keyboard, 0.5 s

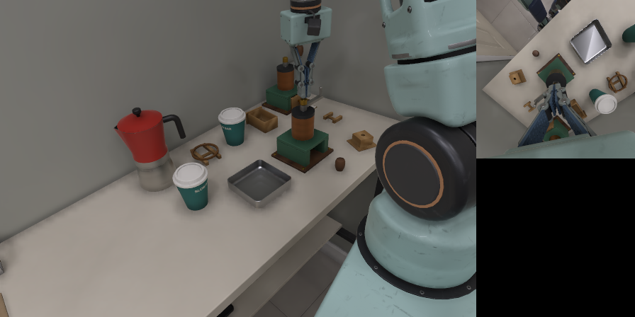R 127 345 730, 0 100 0, -95 0 -30, 0. Base. Camera 543, -6 59 80, 99 10 0

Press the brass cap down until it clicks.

> f7
